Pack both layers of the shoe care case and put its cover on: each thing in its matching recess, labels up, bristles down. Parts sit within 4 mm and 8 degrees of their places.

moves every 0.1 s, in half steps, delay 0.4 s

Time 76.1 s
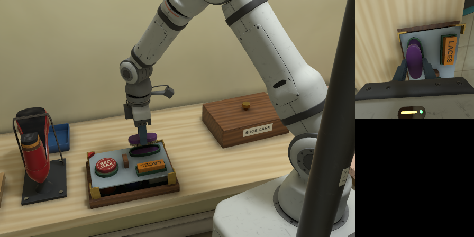C533 R473668481500600500524500403035e523541443

hold
R498506499
R498512499
R497518501
R499518502
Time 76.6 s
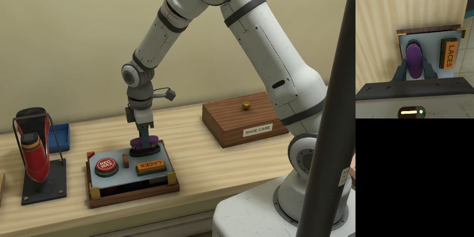C533 R473669481500600500525500403035e523541443

R500520500
R501518498
R501512498
hold
hold
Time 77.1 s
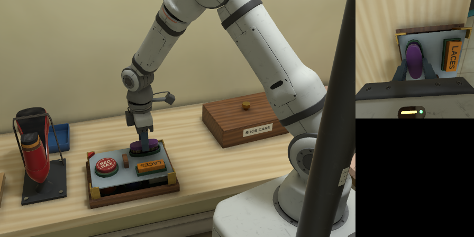C533 R472673481500600500525500403035e520543445

R500500500500500500515
hold
hold
hold
hold
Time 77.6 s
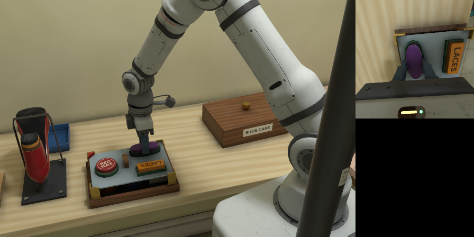C533 R472674481500600500525500403036e520544445

hold
R500480500
R503460502
R520448513500498500497
R544454527
R575464546
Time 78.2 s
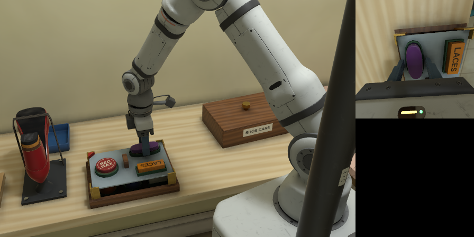C533 R473674481500600500525500403050e520544445

R599472560500498500500
R612478570
R613482572500498500500
R614486571501498498500
R614488571501498498500
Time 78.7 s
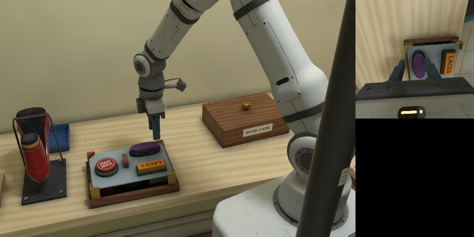C533 R486663489500600500526500403047e532537445

R616490572501496498500
R616492572
R615494573
R613496572501498498500
R613498572
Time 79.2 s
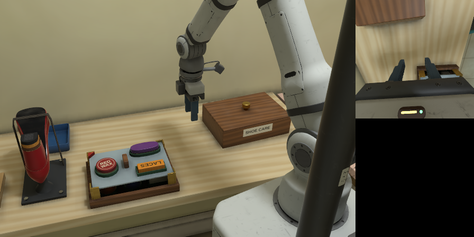C533 R515659507499600500528500404047e547534451

R614500571500498500500
R607504567500498500500
R593510559501498498500
R563518540501498498500
R532522520
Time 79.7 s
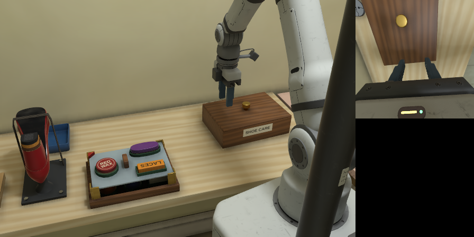C533 R544658525499600500530500405047e560536460

R509516508
hold
R500500500
hold
R500502500
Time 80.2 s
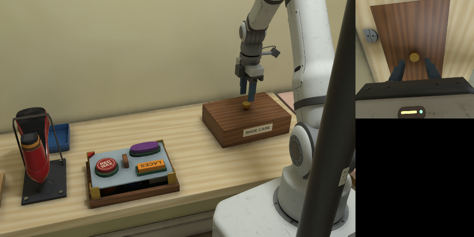C533 R559662534500600500531500405047e566540467

R498516499
R497534498
R497544498
R498542499500500500492
R500532500
R500520500
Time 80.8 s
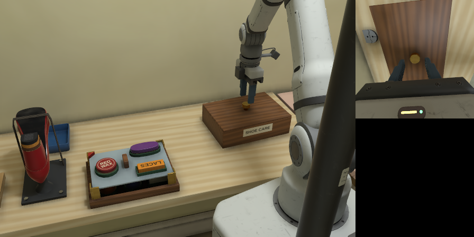C533 R558665534500600500531500405047e566541468

R500508500
hold
hold
R500500500500500500477
hold
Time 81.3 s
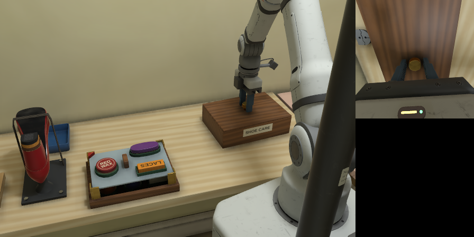C533 R558673534500600500531500405039e565545472

hold
hold
hold
hold
R500476500
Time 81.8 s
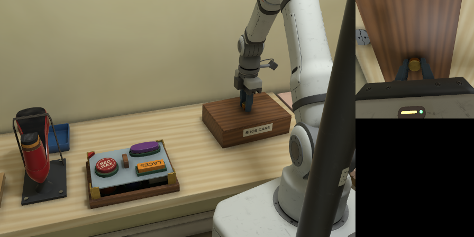C533 R558673534500600500531500405027e565545472

R500448500
R497414498
R487396490
R458402469
R426422447
R402448429500502500500
R393464424
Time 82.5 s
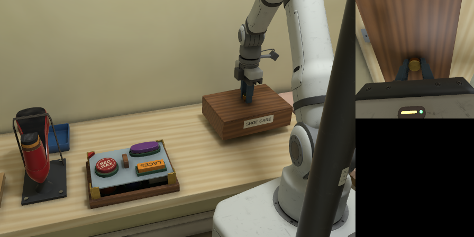C533 R557659533500600500531500405027e566538464

R388476421500502500500
R386482420500502500500
R386488420
R387492419499502502500
R386494420499502502500
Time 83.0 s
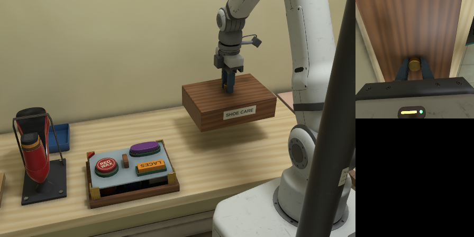C533 R534646517500600500530500404027e558529448

R386496420500502500500
R386498420500502500500
R386500420
R386500420499502502500
R386502420
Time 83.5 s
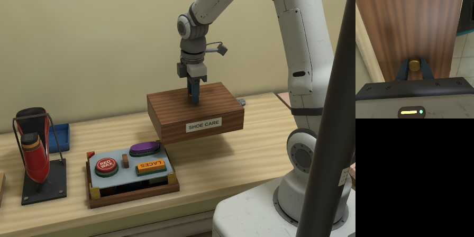C533 R505644497500600500527500404027e549528438

R386506420500504500500
R390510422
R407516437
R434524454499500502500
R465532476
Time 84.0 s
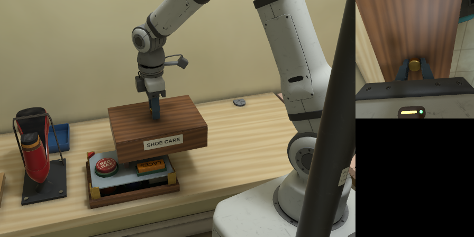C533 R477645477501600500525500403027e536530433

R487536490
R498524499
hold
hold
hold
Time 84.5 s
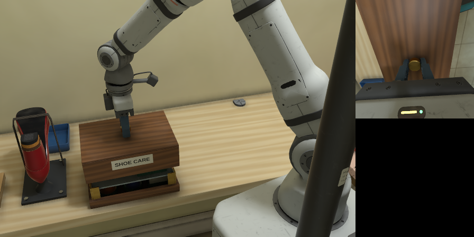C533 R462651467500600500524500403027e525535431

R500502500
R502506501
R503510499
R500508500
R500508500
R500510500
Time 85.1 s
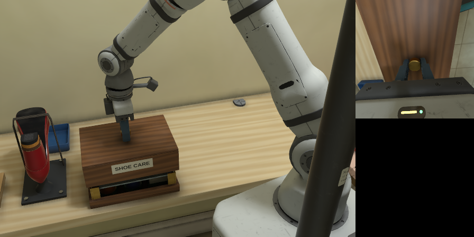C533 R462653467500600500524500403027e525535432

R501524498
R501536498
R500540500
R500532500
R503522499
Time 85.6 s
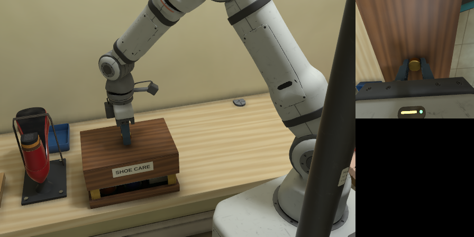C533 R462657467500600500524500403027e523537433

R501514498
hold
R500500500
hold
hold
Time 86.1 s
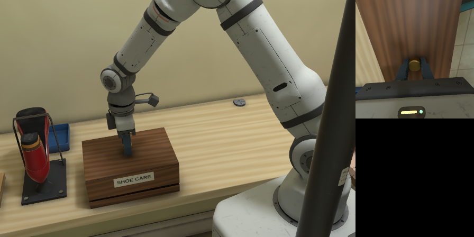C533 R462666467500600500524500403027e519540435

R500500500500500500515
hold
hold
hold
hold
hold
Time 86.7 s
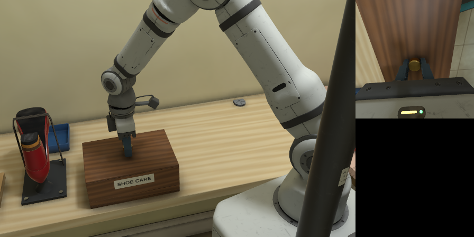C533 R462666467500600500524500403031e518541435

R500490500500500500540
R500472500500500500540
R500446500500500500540
R503420499500500500540
R502406501500500500540
R500404500500500500532
